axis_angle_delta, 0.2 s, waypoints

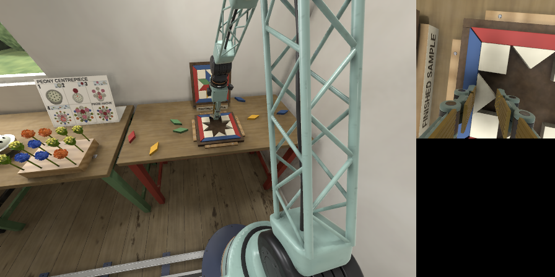R 788 49 68, 17 0 -99, -99 0 -17, 37. Base. Camera 58 199 652, 66 -9 -75, -13 -99 0

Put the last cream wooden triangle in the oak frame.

position: 0.0 0.0 -1.1; gripper: 2.7
base: 0.0 0.0 0.0
